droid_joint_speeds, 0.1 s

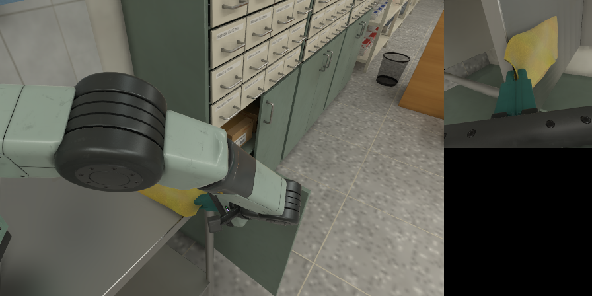R joints 98 87 22 56 14 79 -52, 151 -499 877, 57 58 -58, 41 41 82, 3. Camera -292 -459 1407, 76 -14 -63, -17 -99 2

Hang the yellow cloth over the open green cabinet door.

[0.00, 0.00, 0.00, 0.00, 0.00, 0.00, 0.00, 0.94]
